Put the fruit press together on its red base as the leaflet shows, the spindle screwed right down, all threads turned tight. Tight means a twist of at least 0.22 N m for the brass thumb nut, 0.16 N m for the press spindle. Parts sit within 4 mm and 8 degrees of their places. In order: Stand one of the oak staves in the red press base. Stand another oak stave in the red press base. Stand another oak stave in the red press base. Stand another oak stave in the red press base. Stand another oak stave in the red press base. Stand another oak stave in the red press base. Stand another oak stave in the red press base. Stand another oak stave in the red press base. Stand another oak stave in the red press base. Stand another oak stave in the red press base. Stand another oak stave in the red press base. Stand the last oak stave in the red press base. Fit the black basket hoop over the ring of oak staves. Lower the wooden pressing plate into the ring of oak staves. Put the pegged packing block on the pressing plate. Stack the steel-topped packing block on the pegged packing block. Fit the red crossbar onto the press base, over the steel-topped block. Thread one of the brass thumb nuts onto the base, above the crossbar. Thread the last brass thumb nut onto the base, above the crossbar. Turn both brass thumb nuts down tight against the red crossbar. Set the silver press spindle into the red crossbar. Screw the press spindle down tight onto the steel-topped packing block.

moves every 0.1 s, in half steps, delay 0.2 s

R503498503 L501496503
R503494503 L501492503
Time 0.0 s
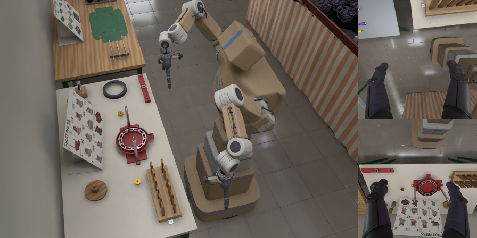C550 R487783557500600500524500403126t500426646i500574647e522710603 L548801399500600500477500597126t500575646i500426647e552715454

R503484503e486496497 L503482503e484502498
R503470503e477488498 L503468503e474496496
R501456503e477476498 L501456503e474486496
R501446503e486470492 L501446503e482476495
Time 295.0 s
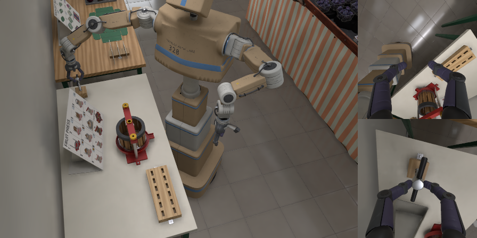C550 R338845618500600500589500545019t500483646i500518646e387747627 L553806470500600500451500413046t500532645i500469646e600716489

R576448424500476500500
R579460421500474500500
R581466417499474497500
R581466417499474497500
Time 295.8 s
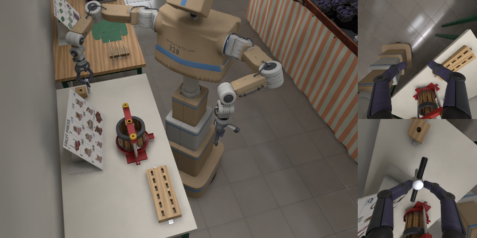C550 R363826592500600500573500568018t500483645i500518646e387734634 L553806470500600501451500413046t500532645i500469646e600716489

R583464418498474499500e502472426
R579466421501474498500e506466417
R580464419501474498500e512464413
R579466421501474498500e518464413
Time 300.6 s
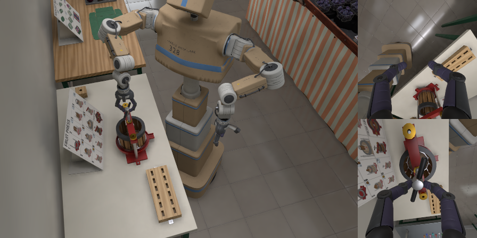C550 R435806517499600500600501504018t500483645i500518646e420717566 L553806470500600501451500413046t500532645i500469646e600715489

Rt500499500i500501500
Rt500497500i500503500
R503498508t500500499i500501500
R501502498500502500500t500499500i500501500
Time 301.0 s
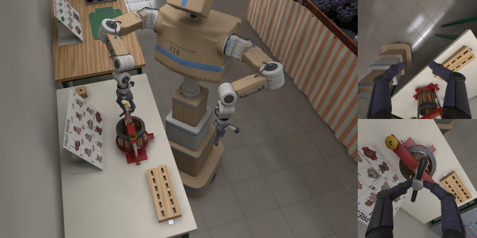C550 R435805517499600500588501453022t500481646i500519646e419717566 L553806470500600501451500413046t500532645i500469646e600715489

R497506490t500494500i500506500
R491506484t500488500i500510500
R484504481t500492500i500506500
R472502485t500492500i500508500
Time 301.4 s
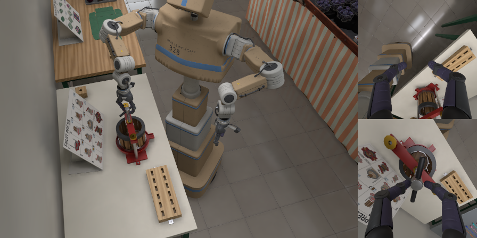C550 R435806516499600500588501453031t500476646i500523646e421718565 L553806470500600501451500413046t500532645i500469646e600716489

R459502489t500495500i500507500
R451500500t500495500i500507500
R450498513t500495500i500506500
R452498525t500496500i500505500
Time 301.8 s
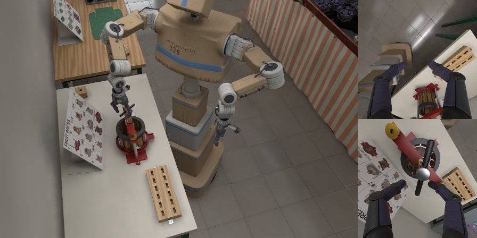C550 R429807512499600500588501453050t500466646i500533646e423720564 L553806470500600501451500413046t500532645i500469646e600715489

R459500534t500495500i500506500
R466498545i500503500
R474498550t500495500i500505500
R486498553
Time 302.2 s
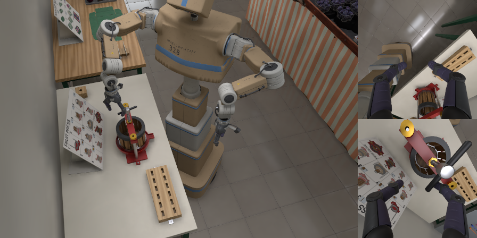C550 R420808516499600500588501453064t500460646i500541647e417720567 L553806470500600501451500413046t500532645i500469646e600715489

R499498553t500495501i500504500
R511498551i500503500
R521500546t500495500i500505500e483492521
R531500535
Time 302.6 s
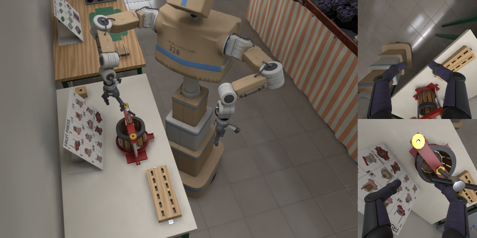C550 R417808526499600500588501452075t500455646i500547647e408719576 L553806470500600501451500413046t500532645i500469646e600716489

R535498526t500495500i500506500
R539498515i500506500
R544500504t500495500i500508499
R541500492
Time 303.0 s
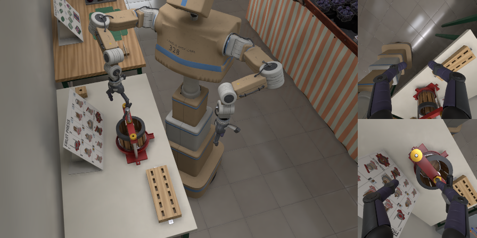C550 R423808533499600500588501452084t500450646i500551647e405717579 L553806470500600501451500413046t500532645i500469646e600715489

R537500482t500495500i500508499
R526498471t500497500i500507499
R516498463
R500498449
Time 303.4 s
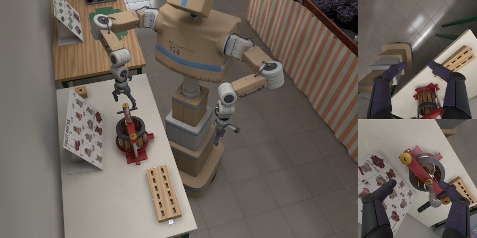C550 R431808530499600500588501453096t500444646i500557646e409718575 L553806470500600501451500413046t500532645i500469646e600715489

R482500435i500502500
R455500444i500501500
R434500466i500499501
R424500503
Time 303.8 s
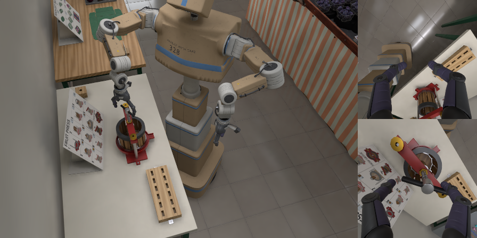C550 R431809520499600501588501453100t500444646i500560646e416719568 L553806470500600500451500413046t500532645i500469646e600715489

R430500538i500496501
R451500567i500495501
R482498581i500493501e446486557
R523498575i500493501
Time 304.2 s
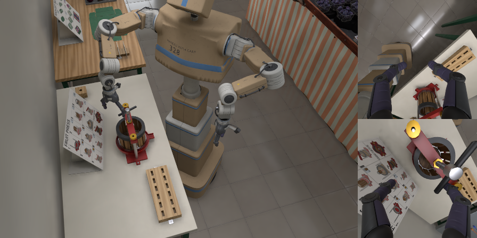C550 R416809520499600500588501453101t500444646i500562646e414720570 L553806470500600501451500413046t500532645i500469646e600715489

R553500559
R573500528i500497500
R579500496
R564500460
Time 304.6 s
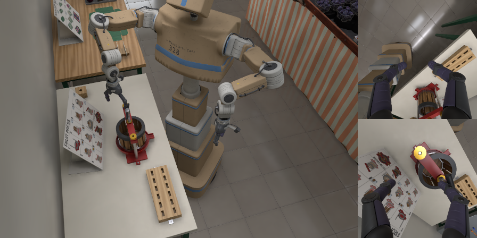C550 R421810533499600499588501452093t500443646i500554647e405718580 L553806470500600500451500413046t500532645i500469646e600716489

R541500437i500502500
R504500429i500504499
R472500434
R442500456i500504499
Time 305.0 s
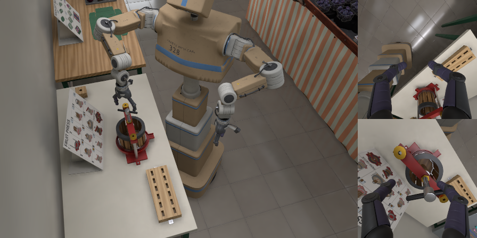C550 R432810526499600500588501453092t500444646i500552647e412719571 L553806470500600501451500413046t500532645i500469646e600716489

R424500486i500503500
R425498523
R439498554e452490542
R472500575i500498500e445484554
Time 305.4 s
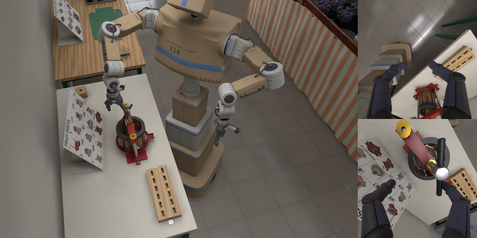C550 R420811516500600501588501453098t500444646i500559646e418721567 L553806470500600501451500413046t500532645i500469646e600716489

R501500577i500496500
R511498556
Ri500497501
hold
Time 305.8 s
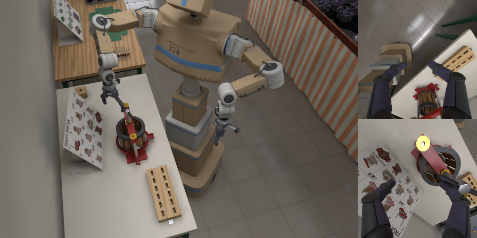C550 R415811528499600500588501453098t500444646i500558646e406719577 L553806470500600501451500413046t500532645i500469646e600715489

hold
hold
R500498504
R517498513i500501500
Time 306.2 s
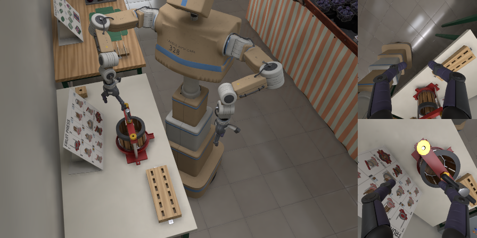C550 R416811530499600500588501453095t500444646i500555647e405719579 L553806470500600501451500413046t500532645i500469646e600715489

R546500526
R570500518
R578500493
R562500460i500502499
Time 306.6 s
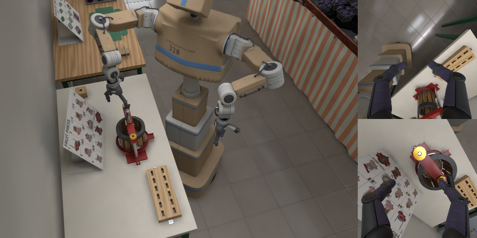C550 R421811533499600500588501452095t500444646i500555647e405719579 L553806470500600501451500413046t500532645i500469646e600715489

R536500434
R502500426
R467500434i500503499
R440500460
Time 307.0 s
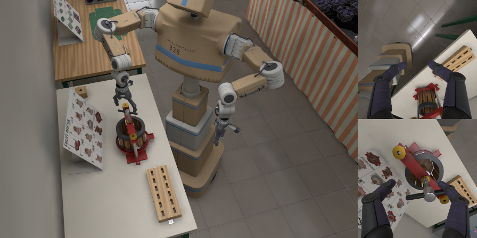C550 R432811525499600500588501453094t500444646i500555647e413720571 L553806470500600500451500413046t500532645i500469646e600715489

R423498490i500501500
R426498525
R442498557e451490544
R473500575i500497501e445486554
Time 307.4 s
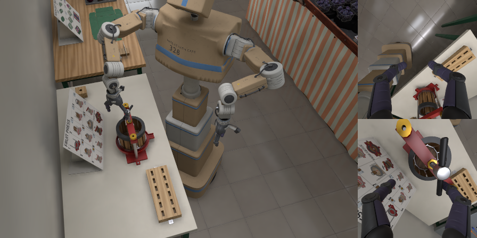C550 R420812516499600501588501453099t500444646i500559646e417722566 L553806470500600501451500413046t500532645i500469646e600715489

R507500582i500496501e452488552
R543498566i500495501
R568500541
R577500506
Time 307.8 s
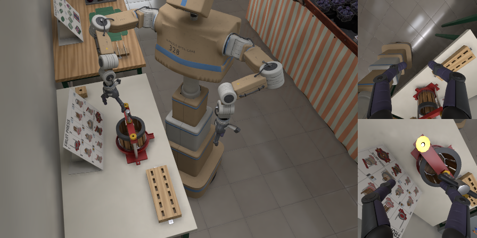C550 R416812530499600500588501452097t500444646i500557647e406719577 L553806470500600501451500413046t500532645i500469646e600715489

R572500469
R553500462
R527498478i500503500
R507498498
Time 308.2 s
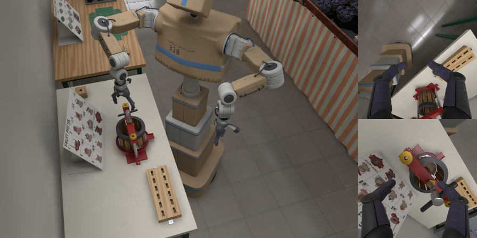C550 R429813531499600500588501452092t500444646i500553647e409720575 L553806470500600501451500413046t500532645i500469646e600715489

hold
Ri500503499
Ri500501499
R499498502
